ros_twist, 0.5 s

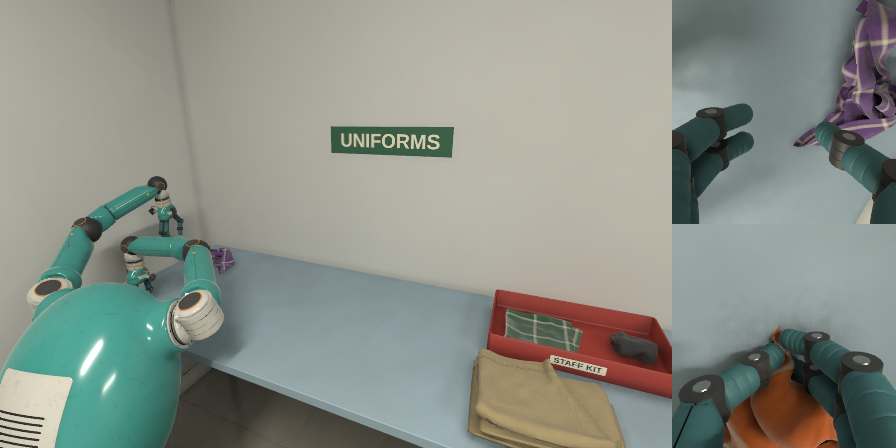R 422 229 18, 0 0 -100, -100 10 0, 0, tips 0 -7 147, 12 5 148, -12 4 148. L 664 225 203, 17 -4 -98, 98 -8 17, 45, tips 0 32 145, 12 -30 147, -12 -30 147. Base. Camera -650 -775 735, 93 20 -32, 21 -98 -3

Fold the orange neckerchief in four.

right_twist: {linear: {x: 0.012, y: -0.033, z: 0.129}, angular: {x: 0.00, y: -0.04, z: -0.02}}
right_gripper: {position: 0.000}
right_thumb: {thumb_x: 0.000, thumb_y: 0.000, thumb_z: 0.000}
right_index: {index_x: 0.000, index_y: 0.000, index_z: 0.000}
right_middle: {middle_x: 0.000, middle_y: 0.000, middle_z: 0.000}
left_twist: {linear: {x: 0.000, y: 0.000, z: 0.000}, angular: {x: 0.00, y: 0.00, z: 0.00}}
left_gripper: {position: 0.045}
left_thumb: {thumb_x: 0.000, thumb_y: 0.000, thumb_z: 0.000}
left_index: {index_x: 0.000, index_y: 0.000, index_z: 0.000}
left_middle: {middle_x: 0.000, middle_y: 0.000, middle_z: 0.000}
cmd_vel: {linear: {x: 0.000, y: 0.000}, angular: {z: 0.000}}
